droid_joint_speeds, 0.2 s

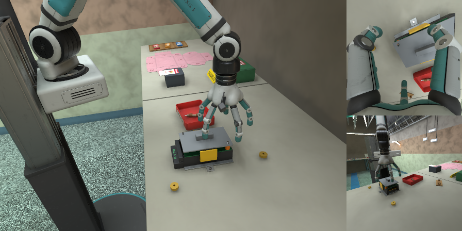R joints 41 37 103 -1 40 -123, 460 -352 135, -1 0 -100, 14 99 0, 150, tips 0 -81 147, 80 -26 147, 50 68 147, -50 68 147, -80 -26 147. Torso joints 796. Base. Camera 63 -825 555, 36 77 -52, 88 -47 -9

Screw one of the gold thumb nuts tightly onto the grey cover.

[-0.01, 0.10, -0.14, 0.00, 0.04, -0.07, 0.15, 0.000, 0.019, 0.001, -0.031, 0.012, 0.001, -0.024, -0.030, 0.001, 0.021, -0.029, 0.001, 0.032, 0.010, 0.001, 0.000, 0.000, 0.000, 0.00]
